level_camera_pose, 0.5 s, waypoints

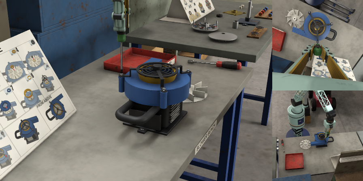R -41 287 1157, 0 100 -1, -24 -1 -97, 30. Base. Camera 603, 0 40 92, 100 0 0
R490572539500600499476499403030 B500500500

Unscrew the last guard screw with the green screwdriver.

R490569539500600500449500414000
